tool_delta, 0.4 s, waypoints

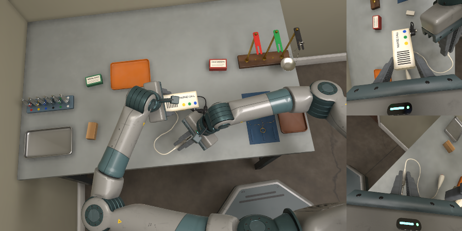R -46 1146 245, -54 82 -19, -59 -21 78, 12. L -80 1065 385, 25 92 29, 16 26 -95, 64. Camera 1227, -6 95 30, 100 6 0

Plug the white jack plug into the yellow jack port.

R493505483509505461488 L500500499500500500490
